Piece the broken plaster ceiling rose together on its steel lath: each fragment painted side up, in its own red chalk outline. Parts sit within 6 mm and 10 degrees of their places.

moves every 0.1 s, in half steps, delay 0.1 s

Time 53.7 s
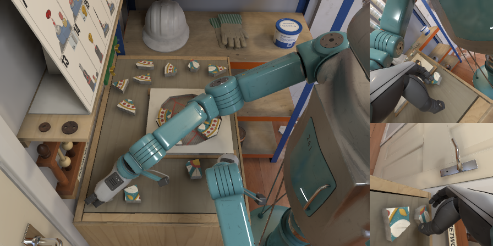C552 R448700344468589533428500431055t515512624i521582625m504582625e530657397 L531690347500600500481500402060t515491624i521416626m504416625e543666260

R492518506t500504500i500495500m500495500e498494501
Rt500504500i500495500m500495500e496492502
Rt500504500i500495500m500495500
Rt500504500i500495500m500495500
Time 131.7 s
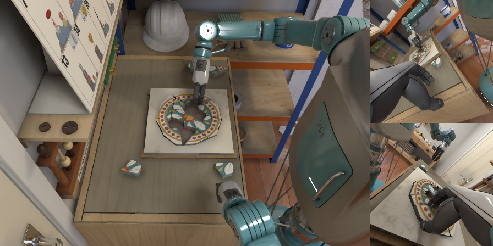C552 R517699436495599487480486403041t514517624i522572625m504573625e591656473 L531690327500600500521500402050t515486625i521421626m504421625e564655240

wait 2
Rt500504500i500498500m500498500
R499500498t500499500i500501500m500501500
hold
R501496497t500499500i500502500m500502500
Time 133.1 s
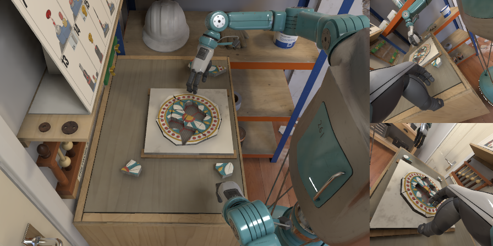C552 R516693447493599492442489420062t515508624i521585625m504586625e599650477 L531690327500600500521500402050t515486625i521421626m504421625e564655240

R491500582504590495500
R491500582503592494500e537508494
R491500582502592492500e520516491
R490502583501592493500
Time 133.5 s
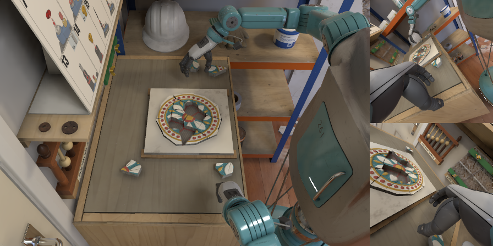C552 R515693465495600498404494474063t515508624i521586625m504586625e611648478 L531690327500600500521500402050t515486625i521421626m504421625e564655240

R491504582499590494500 L500500500
R492508574499584494500
R493516556499562494500
R496520531500538496500
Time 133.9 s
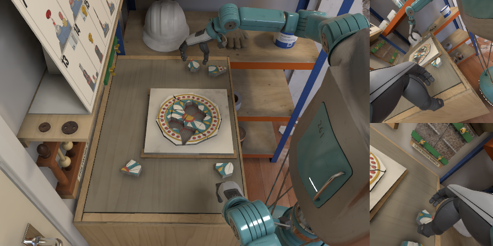C552 R513694481499600499406499535063t515508624i521586625m504586625e610652476 L531690327500600500521500402050t515486625i521421626m504421625e564655240

R499516514
R500506504502504499500
hold
R501500497500500500500
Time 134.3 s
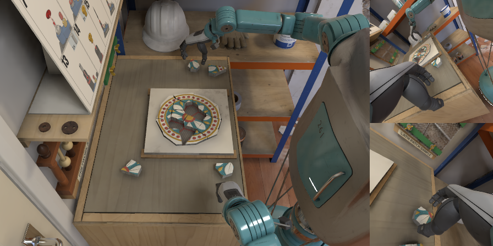C552 R513696484500600500411500546063t515508624i521586625m504586625e608653476 L531690327500600500521500402050t515486625i521421626m504421625e564655240

R499502498t500503500i500497500m500497500
R499516498t500505500i500495500m500495500
R499530498500502500500t500505500i500495500m500495500
R502532499t500505500i500495500m500495500
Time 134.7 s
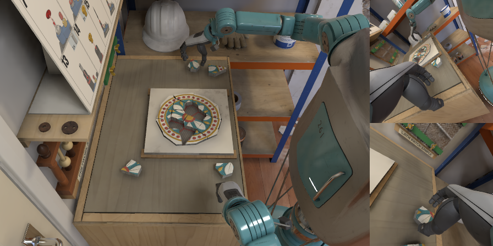C552 R513699484500600499411500546057t515511624i521582625m504582625e607654475 L531690327500600500521500402050t515486625i521421626m504421625e564655240

R502528499t500504500i500495500m500495500
R500518500t500504500i500495500m500495500
Rt500504500i500495500m500495500
Rt500504500i500495500m500495500
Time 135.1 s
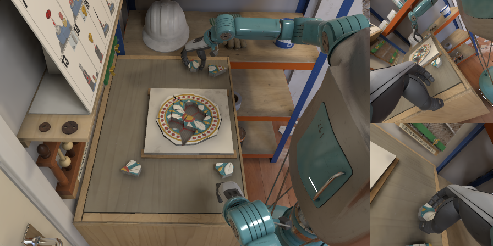C552 R513704484500600499412500547046t515515624i521576625m504576625e608656474 L531690327500600500521500402050t515486625i521421626m504421625e564655240

Rt500504500i500495500m500495500
Rt500499500i500495500m500499500
Ri500495500
Rt500502500i501500500m500498499
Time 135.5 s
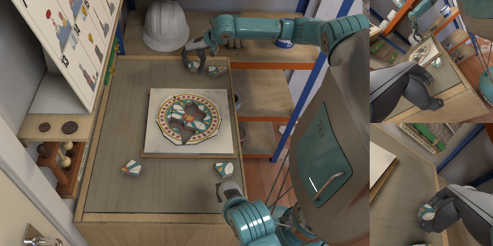C552 R513704484500600499411500547041t515516625i521571625m504574626e608656474 L531690327500600500521500402050t515486625i521421626m504421625e564655240

Rt500508499i500499499m500497499
Rt500511499i500497499m500496499
hold
Rm500496499
R500496500i500496499
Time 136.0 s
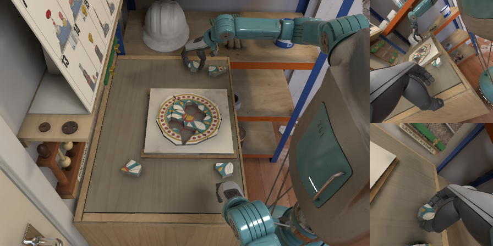C552 R513704484500600499411500547039t515518624i521571625m504573625e608656474 L531690327500600500521500402050t515486625i521421626m504421625e564655240

R500474500
R500454500502498499500
R500454491502490499500
R499464480500476500500
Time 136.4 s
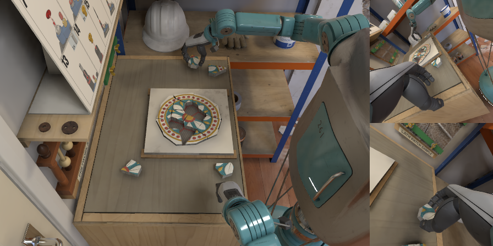C552 R513697483500600500411500545039t515518625i521571625m504573625e607654475 L531690327500600500521500402050t515486625i521421626m504421625e564655240

R498478462500450500500
R499490442500426500500
R497496431500414500500
R496500429498408501500
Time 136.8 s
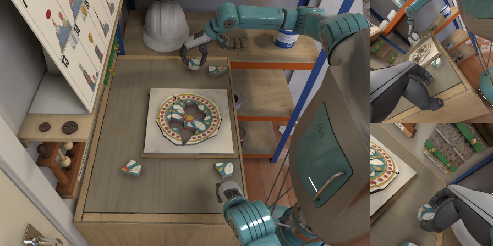C552 R512693474500600501400500505039t515518625i521571625m504573625e608649478 L531690327500600500521500402050t515486625i521421626m504421625e564655240

R496502429497406499500
R496500429500408500500
R496498429500408500500e441502495
R495498428497408499500e429528481
